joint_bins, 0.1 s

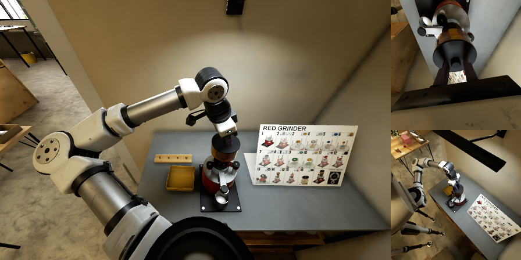R joints -64 96 62 132 68 86 -2, 587 -81 308, 13 -32 -94, 94 33 2, 33. Torso joints 668. Base. Head 4 44. Camera 252 5 664, 72 5 -69, 6 -100 0

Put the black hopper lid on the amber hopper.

128 129 127 127 127 129 128 76 128 128 128 128 128 128
